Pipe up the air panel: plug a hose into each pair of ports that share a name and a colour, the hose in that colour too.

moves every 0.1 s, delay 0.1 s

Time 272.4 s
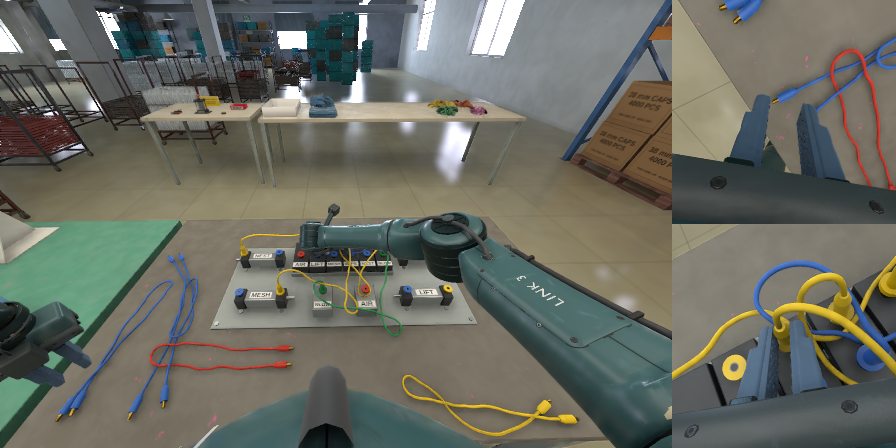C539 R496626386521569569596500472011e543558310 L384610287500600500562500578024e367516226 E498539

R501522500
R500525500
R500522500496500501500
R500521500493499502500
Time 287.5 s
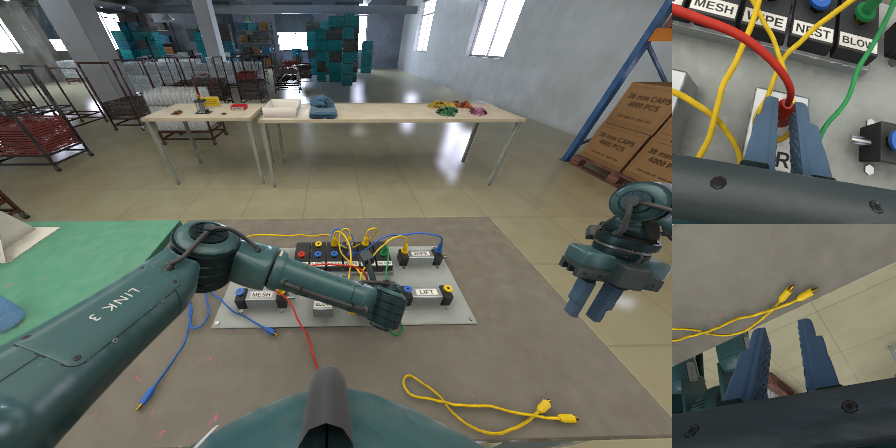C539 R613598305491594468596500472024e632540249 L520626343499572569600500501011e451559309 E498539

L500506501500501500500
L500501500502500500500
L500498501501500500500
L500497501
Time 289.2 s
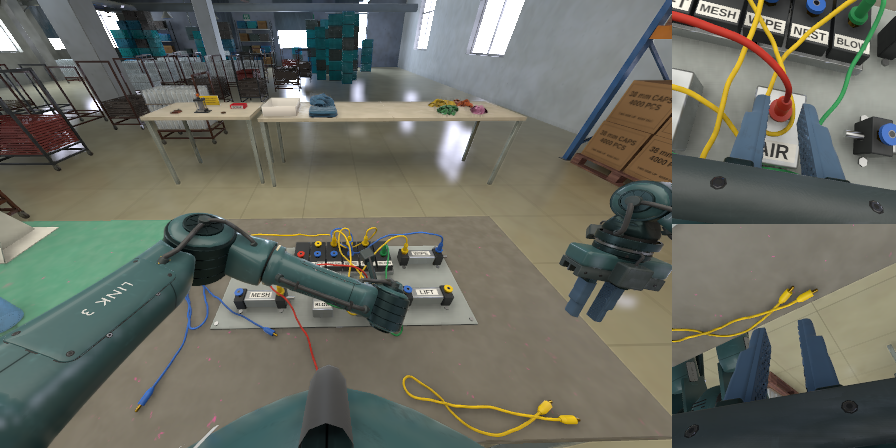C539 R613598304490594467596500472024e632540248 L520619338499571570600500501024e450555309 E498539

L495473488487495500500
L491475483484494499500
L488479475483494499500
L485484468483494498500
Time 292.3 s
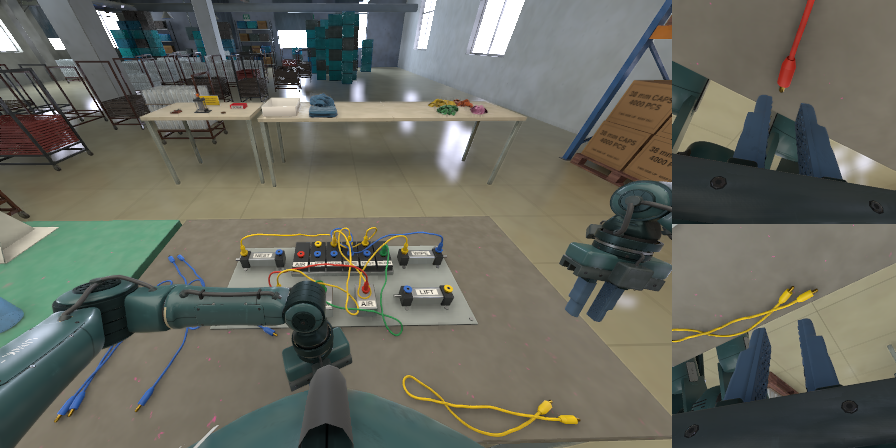C539 R613598304490594467596500472024e632540248 L494632283515592465592500538021e411578294 E498539

L499508501486500494500
L500508500486500494500
L500508500485500494500
L499509500486500494500
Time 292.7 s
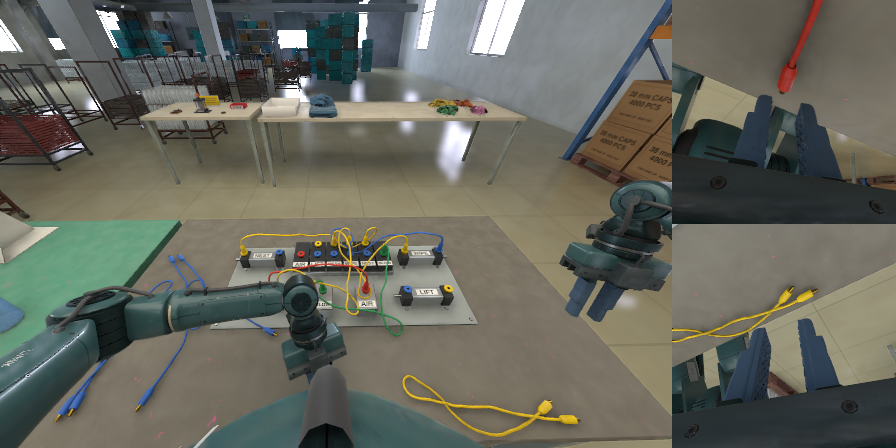C539 R613598304490594467596500472024e632540248 L494635283523581445592500538021e410581291 E498539

L499509500488501495500
L500510500491501496500
L500511500495500498500e504504499
L500512501
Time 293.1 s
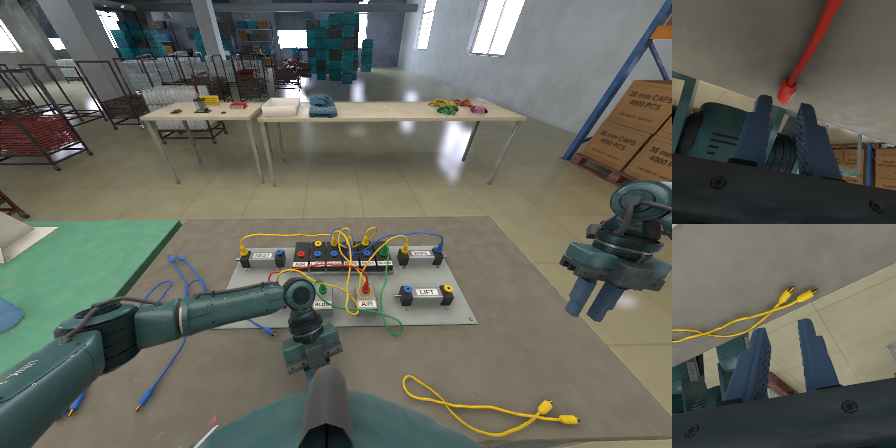C539 R613598304490594467596500472024e632540248 L494640283527571434593500538021e412585289 E498539

L500510499
L501507497
hold
hold
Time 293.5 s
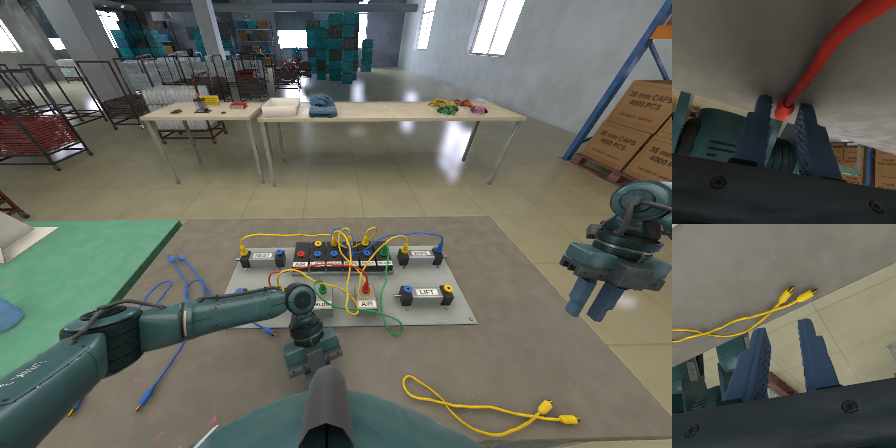C539 R613598304490594467596500472024e632540248 L494643282527571435593500538021e413586289 E498539

L500501500500500500479
hold
hold
hold
hold
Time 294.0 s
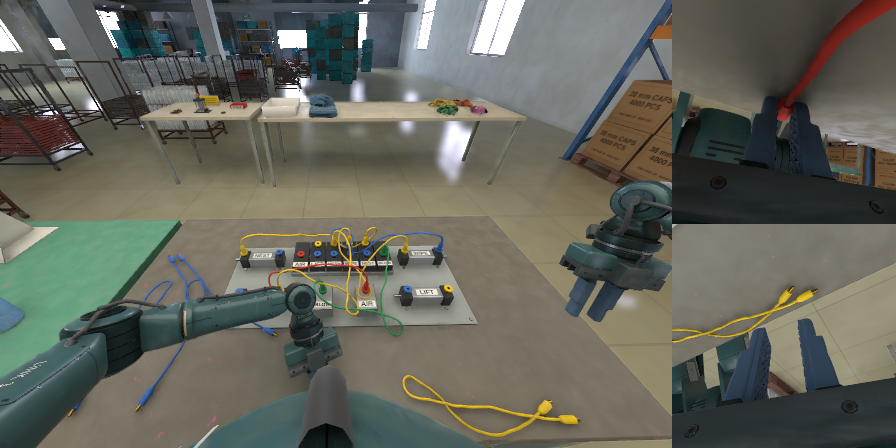C539 R613598304490594467596500472024e632540248 L494643283527571434593500538011e413586289 E498539

hold
L500488500
L500473501
L499460505
L499454508501500501500
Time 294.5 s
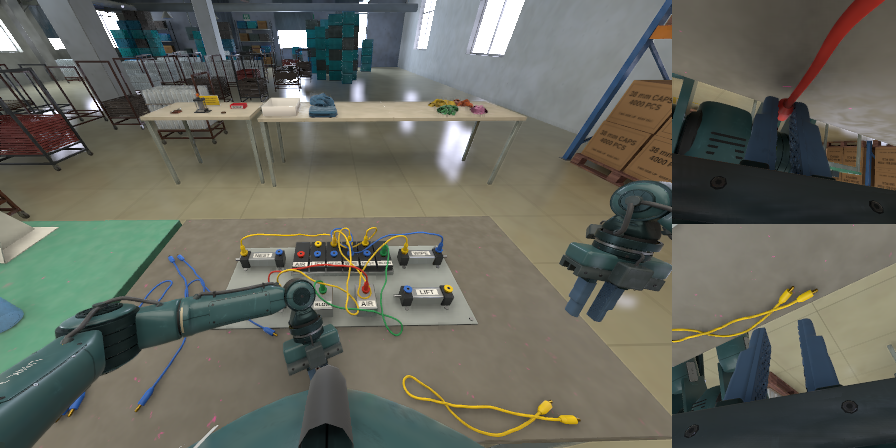C539 R613598304490594467596500472024e632540248 L494635283527571435593500538011e411582290 E498539

L499452514506500502500e495474514
L497453519511500504500e497468517
L496458525514500506500
L496463531515500507500
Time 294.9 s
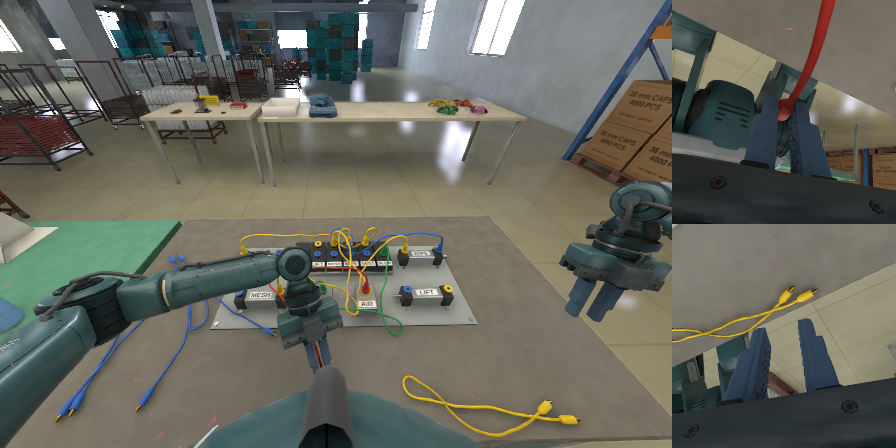C539 R613598304490594467596500472024e632540248 L493615290524579444593499538011e409570297 E498539

L496470536516500507500
L495478540517500507500
L494485544517500507500
L494491546517500507500
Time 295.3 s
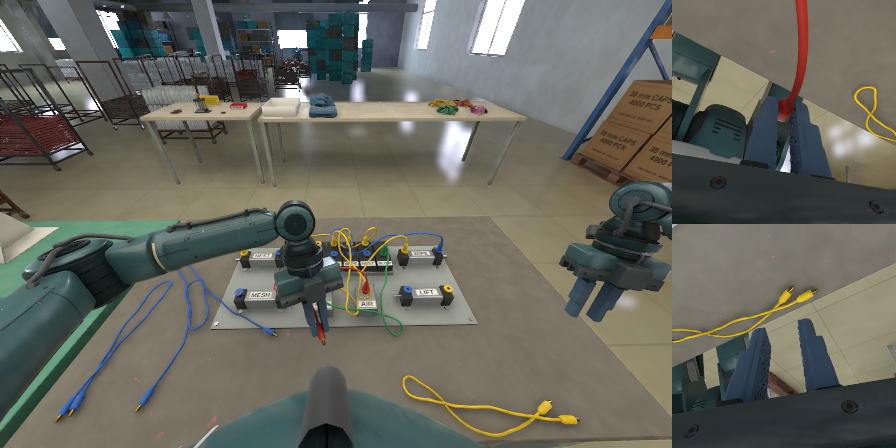C539 R613598304490594467596500472024e632540248 L491603306515593465593500538011e412559303 E498539

L493496548518500508500
L493499549518500508500e509483507
L493500550517501507500e511484507
L493501550517501507500e511486506
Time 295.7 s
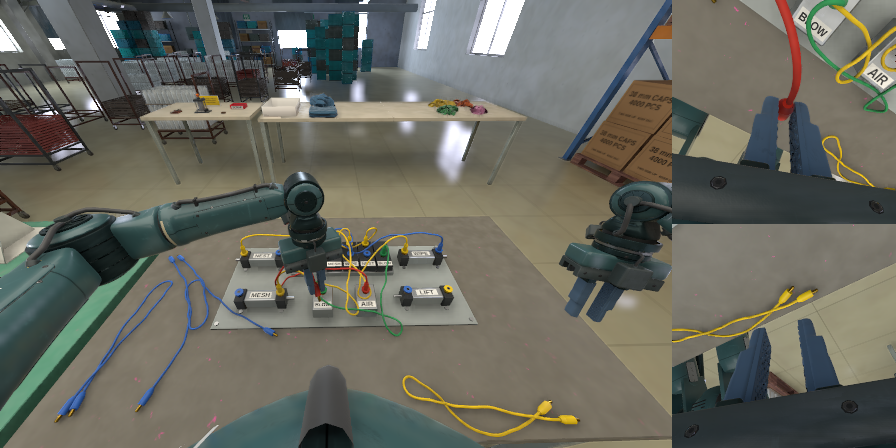C539 R613598304491594467596500472024e632540248 L488601327504599490593500538011e417551306 E498539

L493501549517500507500
L494501548518500507500
L494503546518500507500
L495505543518500506500
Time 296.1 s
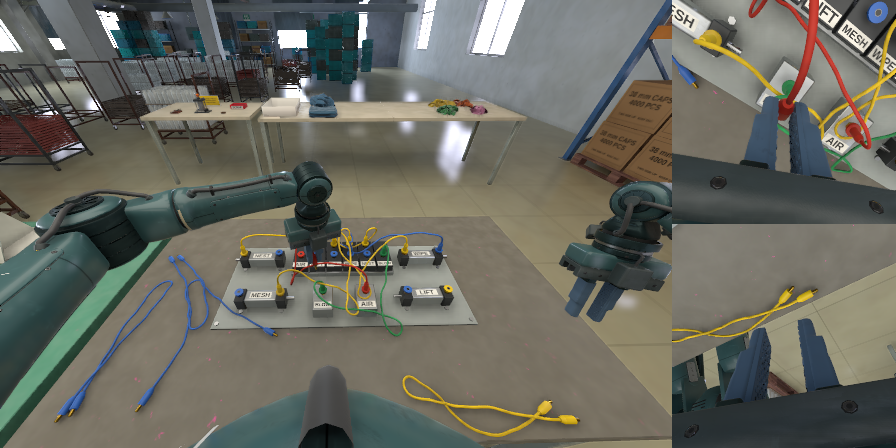C539 R613598304491594467596500472024e632540248 L485602348493598516593501538011e422548308 E498539

L495508540518500506500
L495510537518500507500
L496513533517500507500
L497516527517501507500
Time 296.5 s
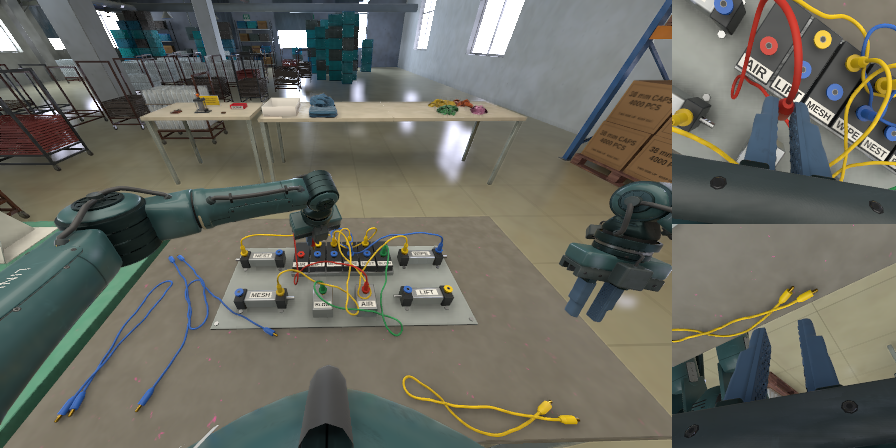C539 R613598304490594467596500472024e632540248 L483605366483590541592500538011e427549309 E498539

L497519521516500507500
L498519515515500506500
L499517509513501504500
L500514503510501503500
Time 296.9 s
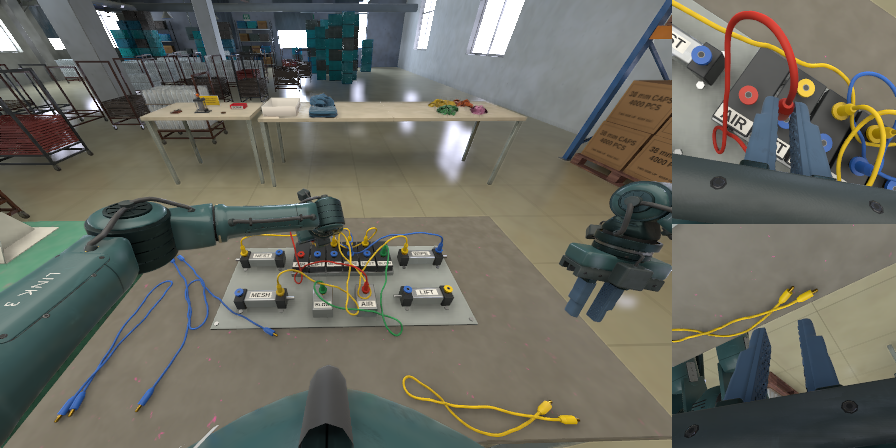C539 R613598304490594467596500472024e632540248 L482612374475576560593500538011e430553309 E498539

L500508501505500502500
Le503498501
hold
L500500499500500500500
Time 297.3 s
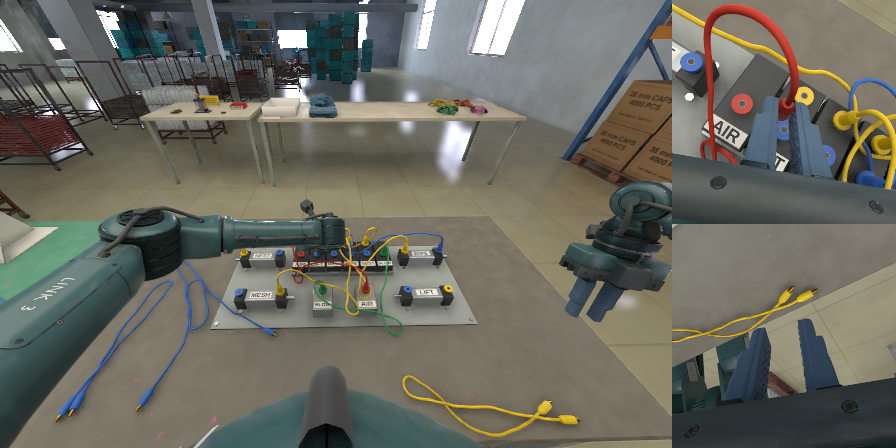C539 R613598304490594467596500472024e632540248 L482615375474571565593500538011e431554309 E498539

L500500499
L498501500
L490503500
L482505499
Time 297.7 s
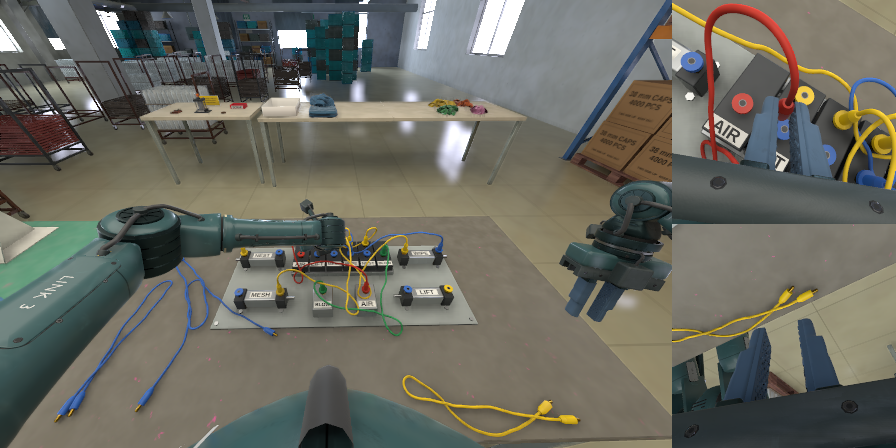C539 R613598304490594467596500472024e632540248 L481615375474571565593500538011e430554309 E498539

L478509498
L479512498
L487513499
L494513499
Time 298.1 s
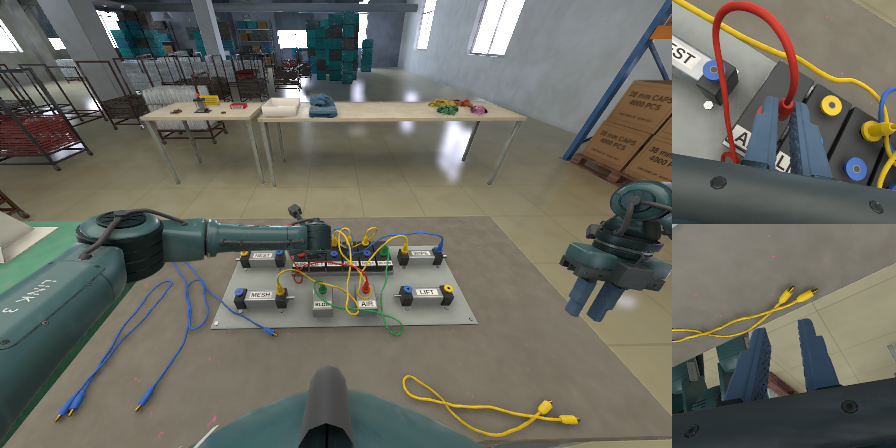C539 R613598304490594467596500472024e632540248 L472620374474571565593500538011e423555307 E498539

L498509500
L499506501
L500505500
L500506500
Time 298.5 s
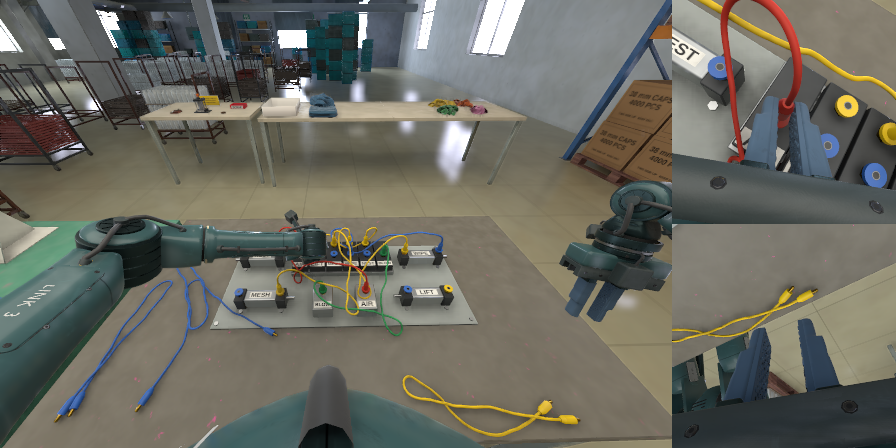C539 R613598304490594467596500472024e632540248 L471623374474571565593500538011e424557307 E498539

L500509499
L500513499
L500513499
hold
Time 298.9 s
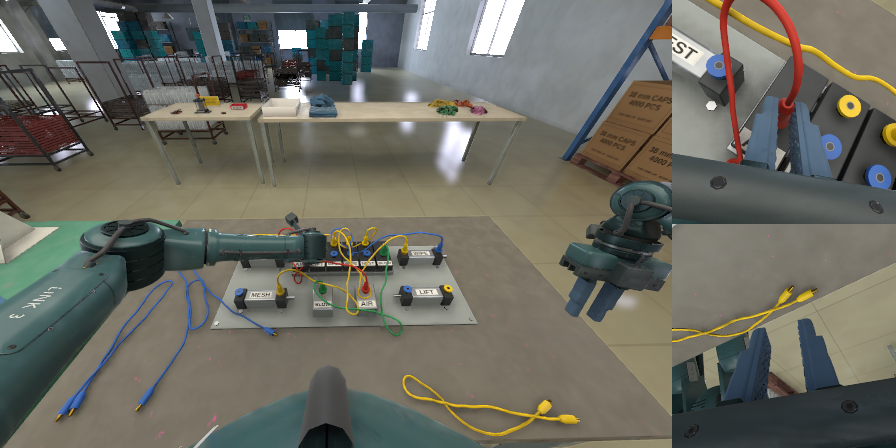C539 R613598305490594468596500472024e632540249 L471625375473570567593500538011e424559307 E498539

hold
hold
L500515500
L500519500
L500523500
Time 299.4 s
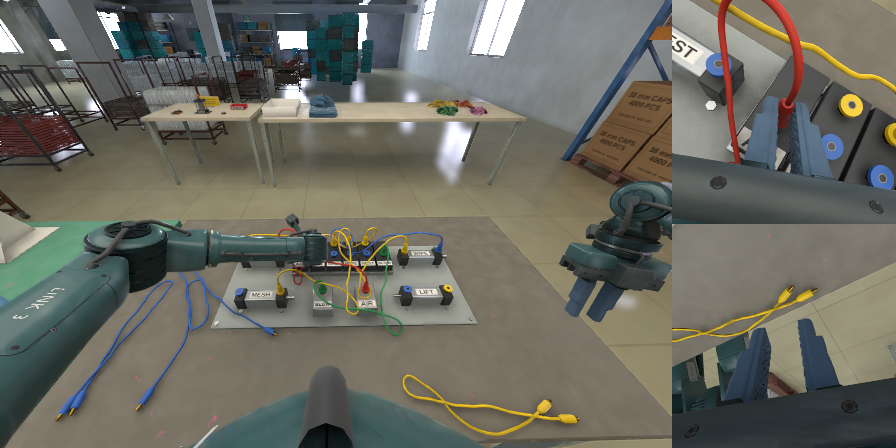C539 R613598305490594468596500472024e632540249 L471625376472569567592500538011e425559308 E498539

L500525500
L499525501494501498500
L500521500492501497500
L499521501490501496500
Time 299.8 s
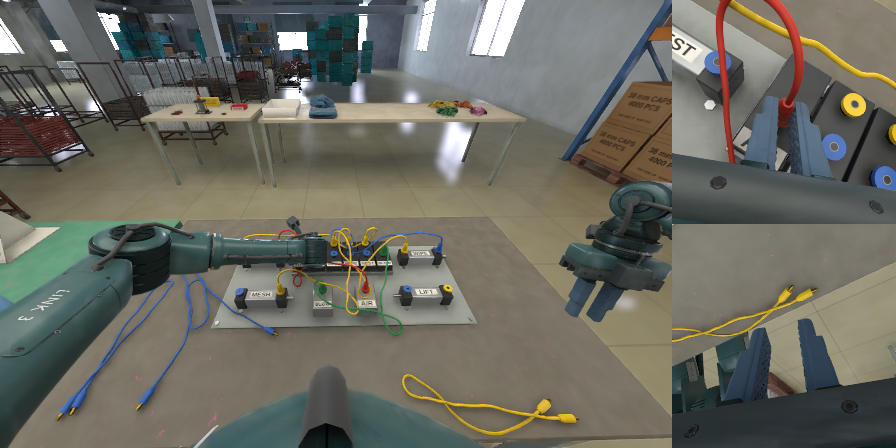C539 R613598305490594468596500472024e632540249 L471626376472569567592500538011e425560308 E498539

L500520501490501496500
L500513500495501498500
L500506500500501500500
L500502499501500501500
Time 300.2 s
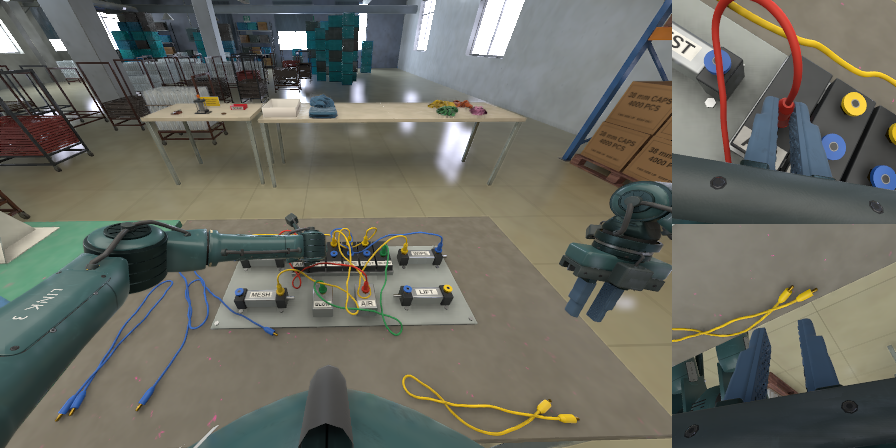C539 R613598305490594467596500472024e632540248 L471626375474571565593500538011e424559307 E498539

L500498500501500500500
hold
hold
L500499500
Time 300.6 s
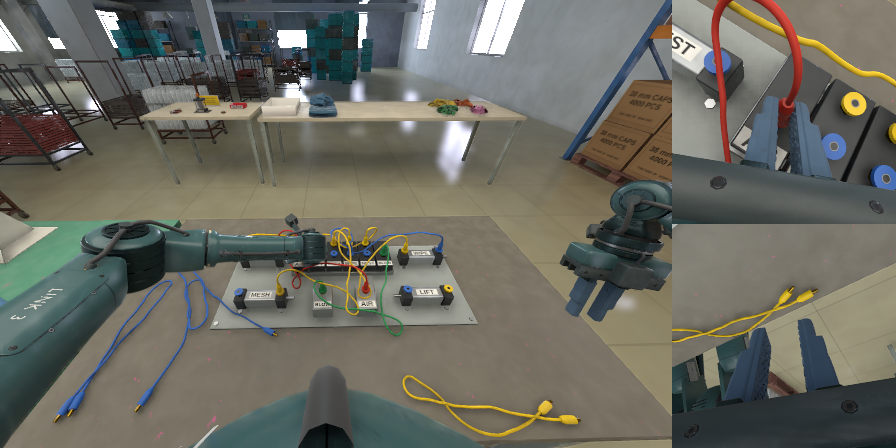C539 R613598304490594467596500472024e632540248 L471626375474571565593500538011e424559306 E498539

L500501500500500500513
hold
hold
hold
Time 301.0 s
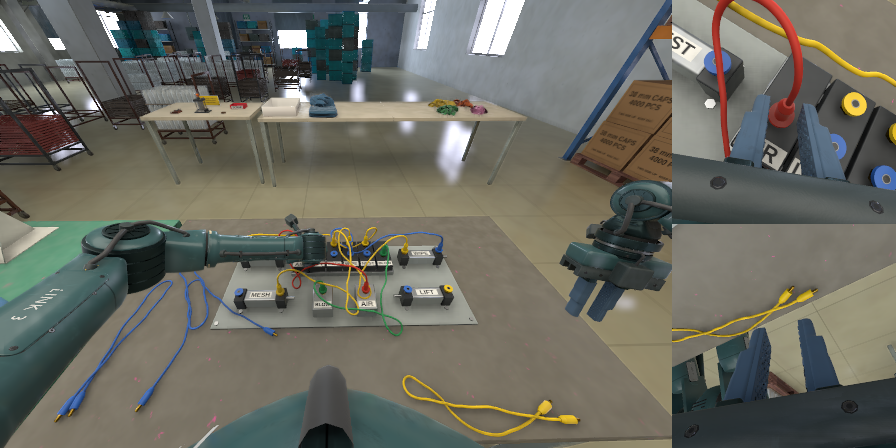C539 R613598304490594467596500472024e632540248 L471626375474571565593500538024e424559306 E498539

hold
L501496498
L502491495
L503483492e497488502
L503478490499499500497
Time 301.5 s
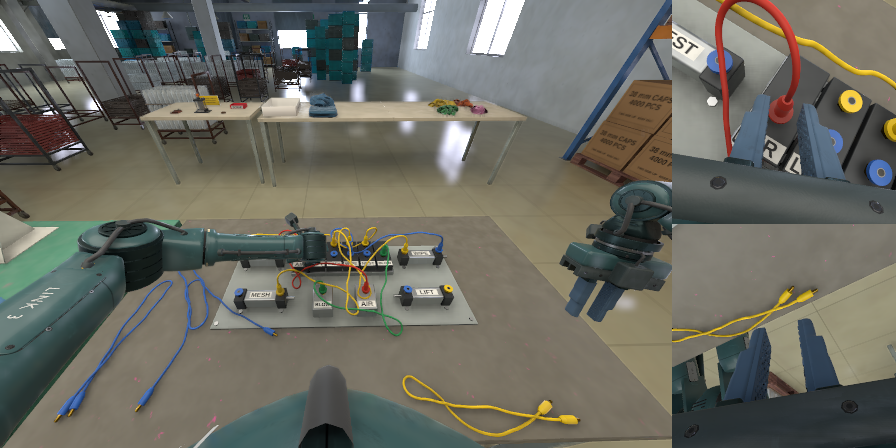C539 R613598304490594467596500472024e632540248 L472622373474571565593500537024e423557307 E498539

L501475491495496498500
L498475491490493496500
L496476487488491494500
L493479481487490493500
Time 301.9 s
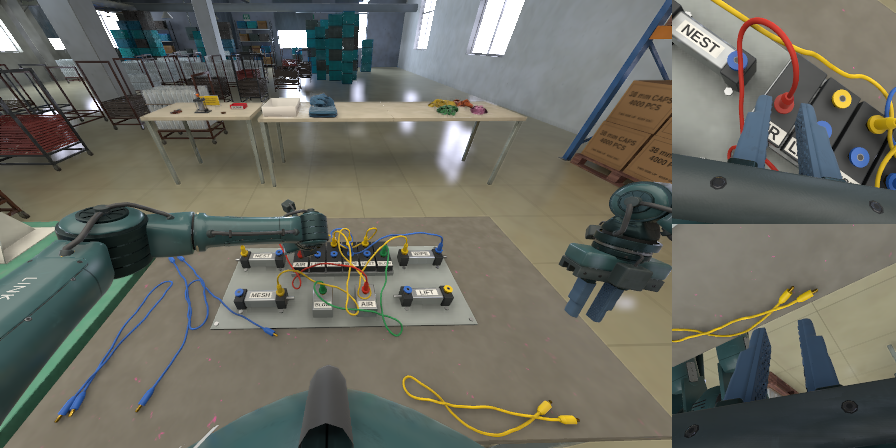C539 R613598304490594467596500472024e632540248 L472612368473580554589500546021e420551307 E498539

L491484476487490493500
L490488472487491492500
L489493468487491491500
L487497466487490491500
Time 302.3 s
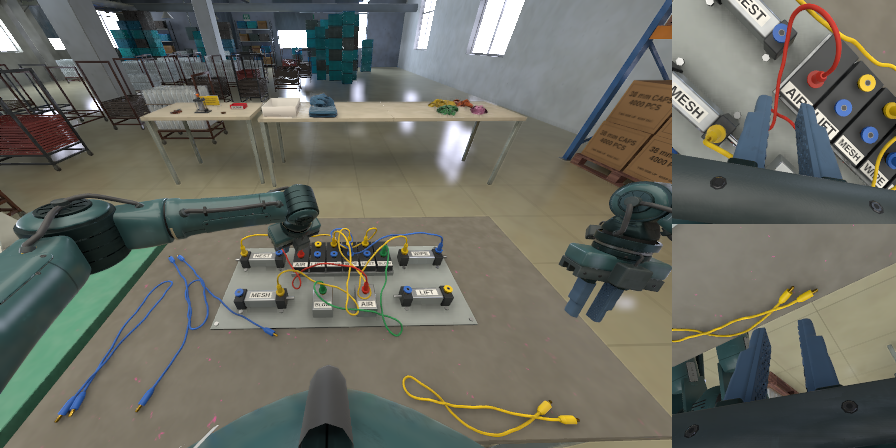C539 R613598304490594467596500472024e632540248 L467606356477592533582499558021e413549305 E498539

L487500463487490491500
L487501462488490491500
L487501463489490490500e472502484
L487503464489490489500
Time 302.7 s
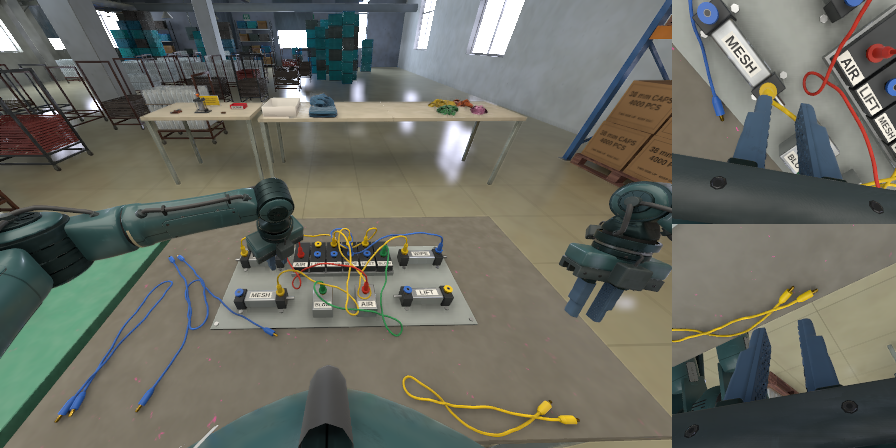C539 R613598304490594467596500472024e632540248 L461606339488598514572499569021e401550299 E498539

L488508466489490489500
L489514468489490488500
L490522472490490488500
L492529476491490488500
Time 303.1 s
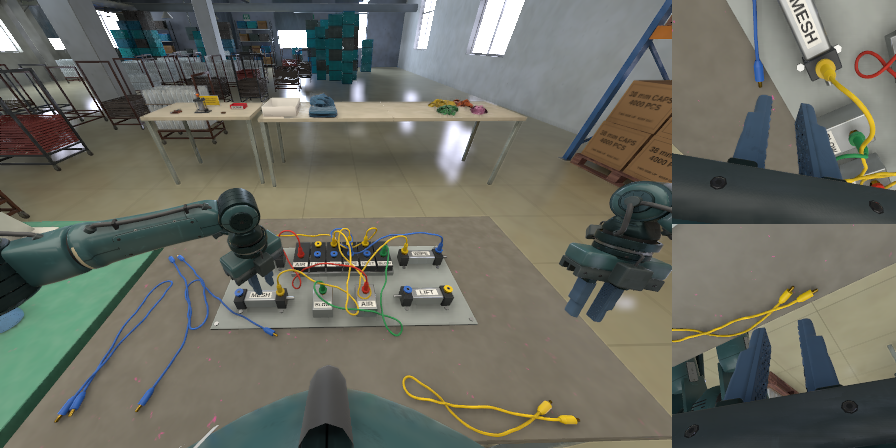C539 R613598304490594467596500472024e632540248 L456611326504600497561499580021e389555289 E498539

L494536482491491488500
L496538488492492489500
L498535493495494492500
L499528497497496494500
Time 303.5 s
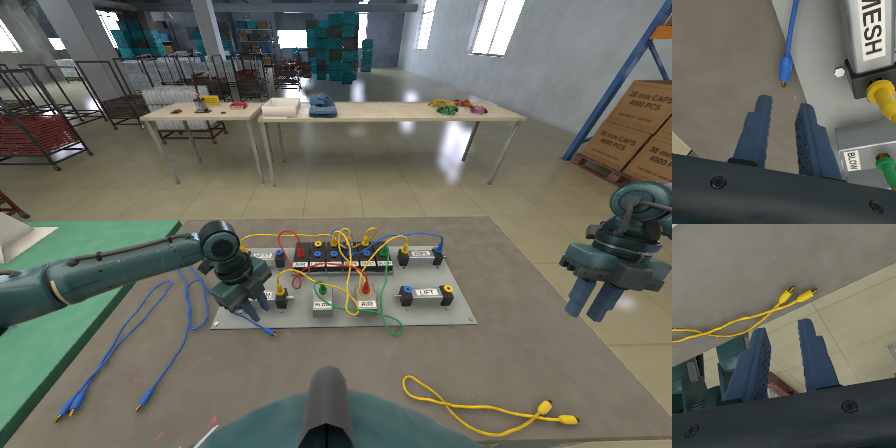C539 R613598304490594467596500472024e632540248 L455627320521597488551500586021e385562281 E498539

L500516499498498497500
L500505500499499499500
hold
hold
L500502500499499496497
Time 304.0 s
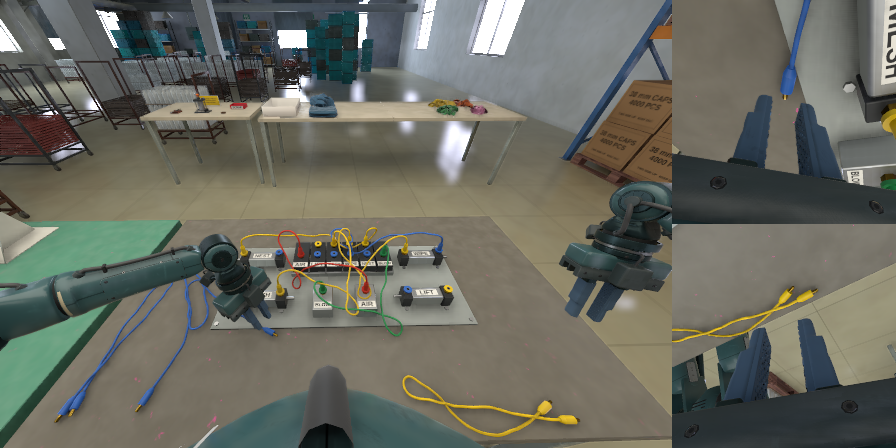C539 R613598304490594467596500472024e632540248 L455631320524596486549500587021e384564280 E498539

L501505500497499492500
L501509500494498490500
L502510500493498488500
L503510500493497486500
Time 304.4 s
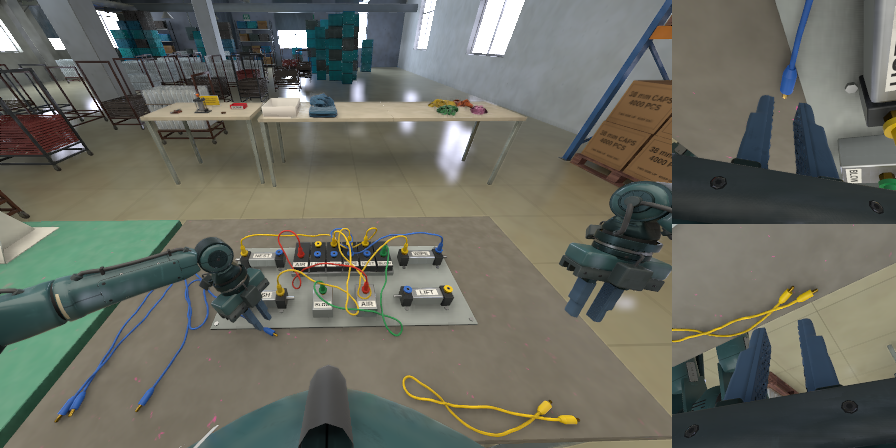C539 R613598304490594467596500472024e632540248 L455634320536592481547500588018e384567278 E498539

L503510499493497486500
L502509499494498488500e501507497
L502509500496499491500
L501510500498499495500
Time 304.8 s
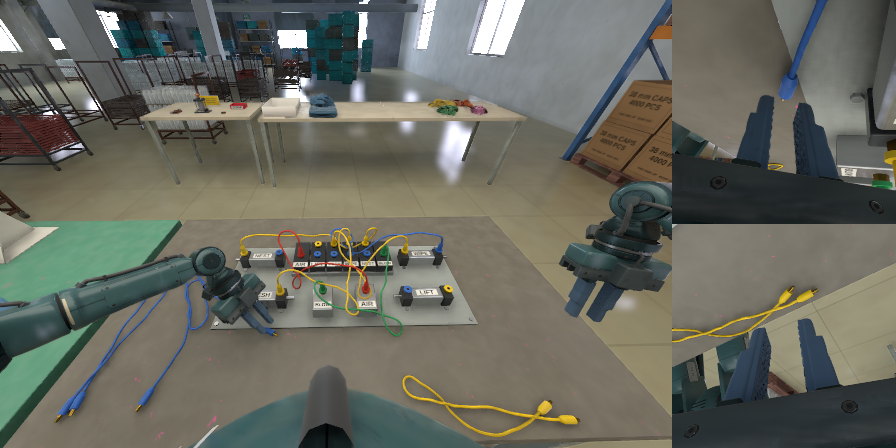C539 R613598304490594467596500472024e632540248 L456638320553581474544500590018e384571276 E498539

L500511499
L499508497
L497504494
L496501492
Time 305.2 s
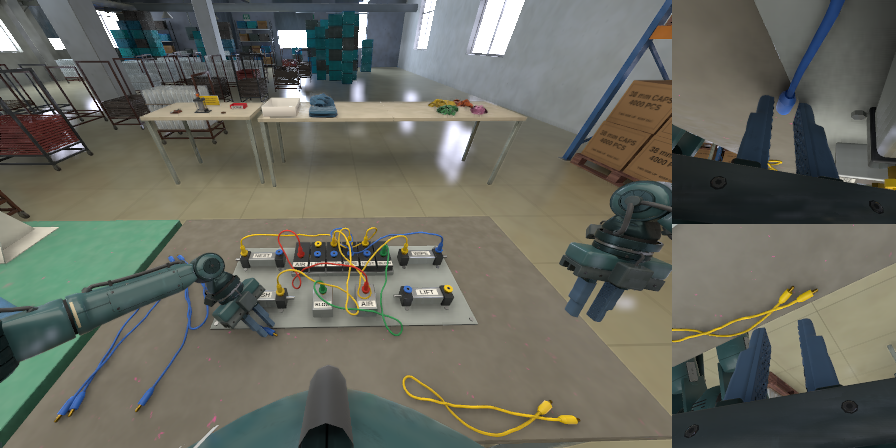C539 R613598304490594467596500472024e632540248 L456641319555579474543500590018e384572275 E498539

L496500492
L498502496
L500504500
L501505501
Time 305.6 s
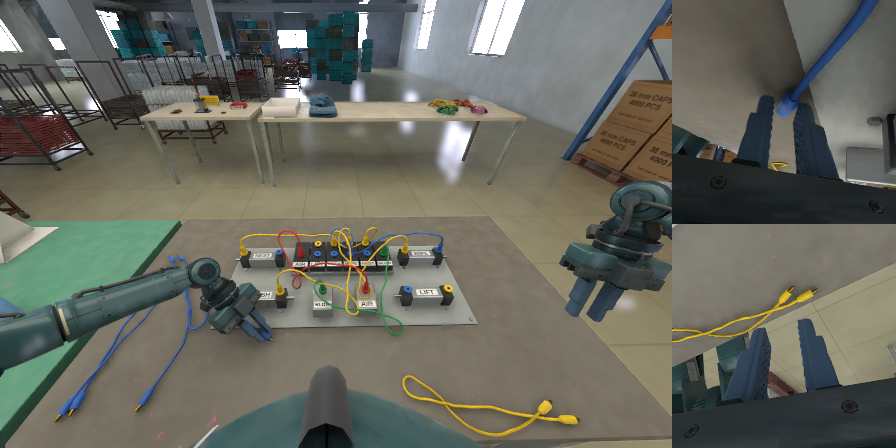C539 R613598304490594467596500472024e632540248 L455642316555579474543500590018e383572274 E498539

L500504500
hold
L500502500
L500502500499500500482
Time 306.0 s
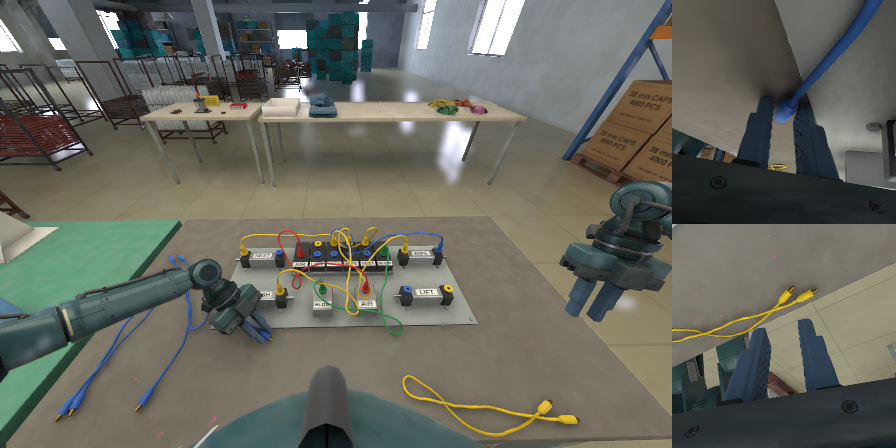C539 R613598304490594467596500472024e632540248 L455643317556579474543499590018e384573274 E498539

hold
hold
hold
hold
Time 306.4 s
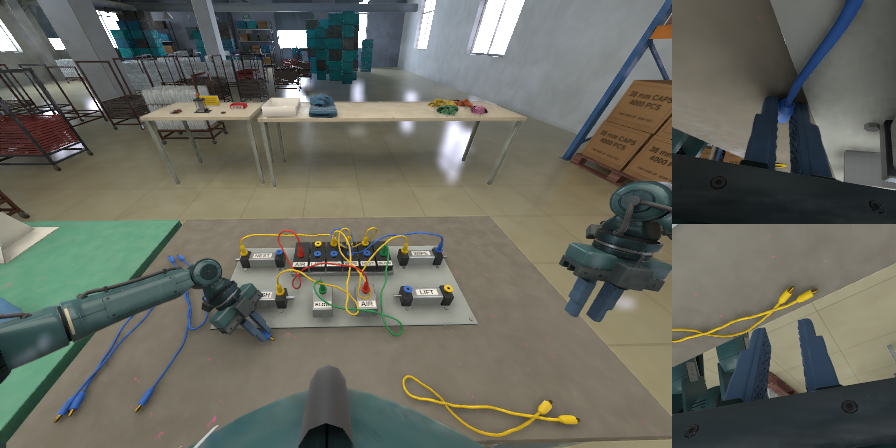C539 R613598304490594467596500472024e632540248 L455643317556579474543500590011e384573274 E498539

hold
L499489499
L499475499
L500462501
L500455502501500501500
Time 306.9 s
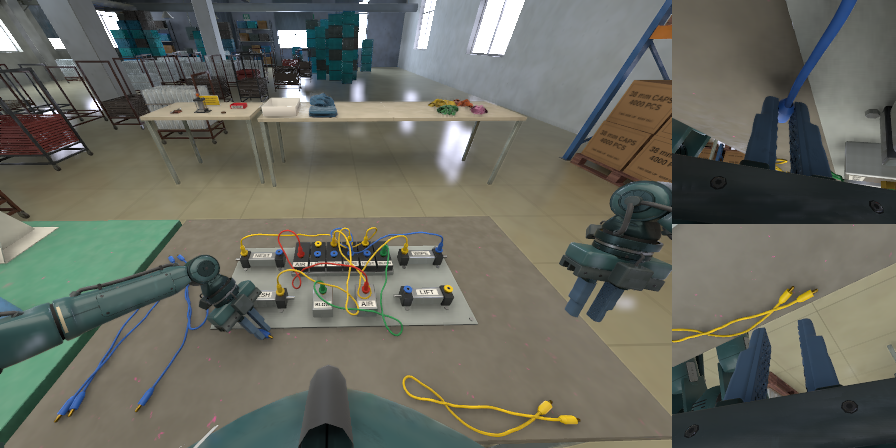C539 R613598304490594467596500472024e632540248 L455636317555579473543500590011e381569273 E498539

L499452504502502505500e492477503
L498453505504504509500e496475509
L497457507506505512500
L496464507508505514500
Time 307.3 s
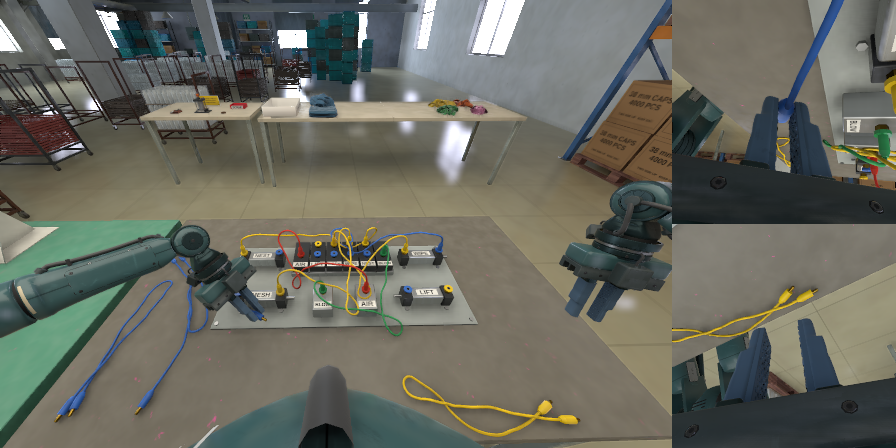C539 R613598304490594467596500472024e632540248 L454615318547585476546500589011e379559276 E498539

L496470509508506515500
L496476510508506515500
L496484511509506514500
L496489511509506514500
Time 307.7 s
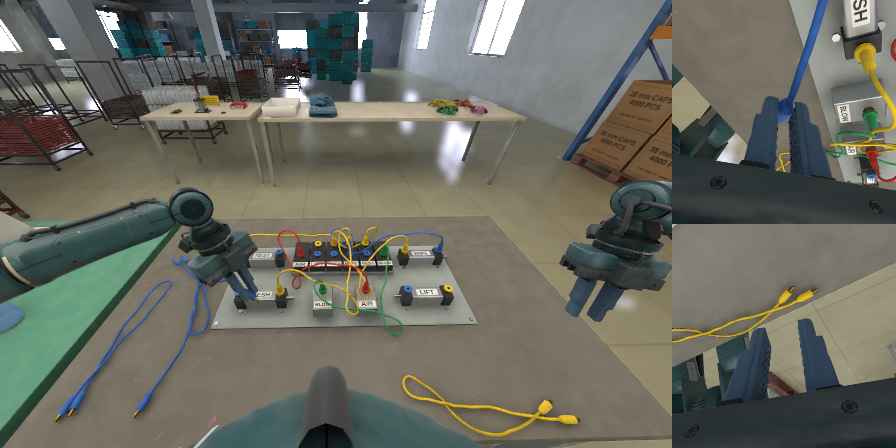C539 R613598304490594467596500472024e632540248 L452603322525596484554500584011e382553282 E498539

L496494511509506514500
L496498512510505513500
L495500512510505513500
L495500512510506513500
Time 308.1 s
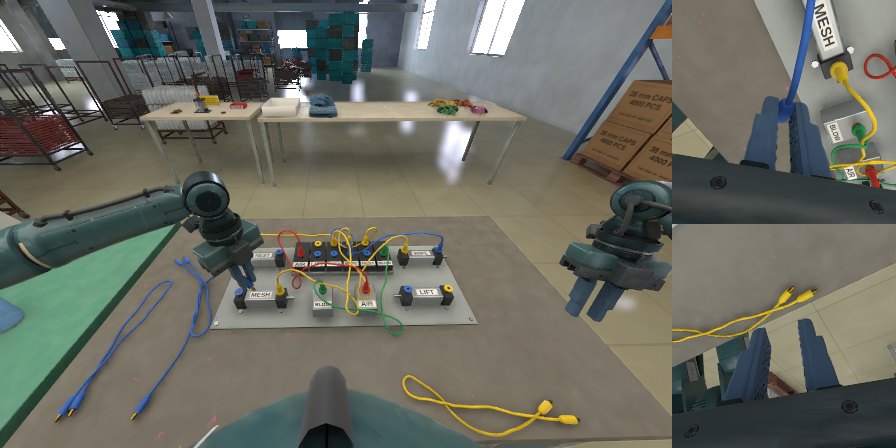C539 R613598304490594467596500472024e632540248 L450601327504600497561500579011e386550287 E498539

L495499512511506513500
L495500512511506513500
L495501512511506513500
L495502512512506512500
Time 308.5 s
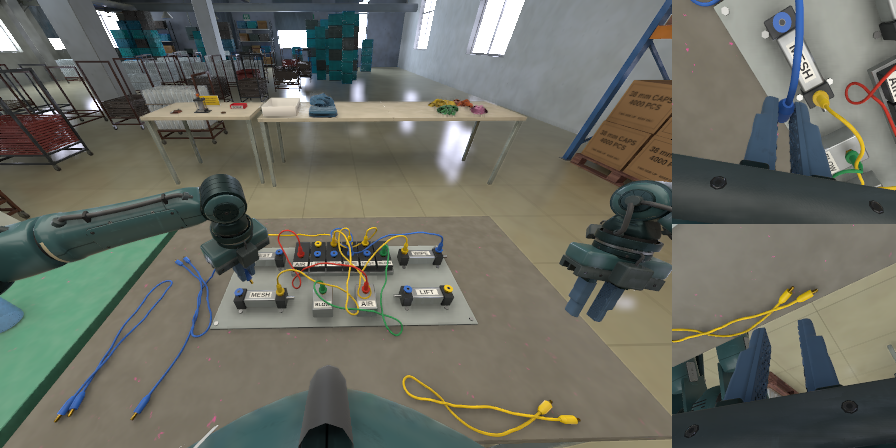C539 R613598304490594467596500472024e632540248 L448601333485598514568500574011e390548291 E498539

L496504511512506512500e506496506
L496506510512505512500
L496508509512505511500
L497511508512506511500
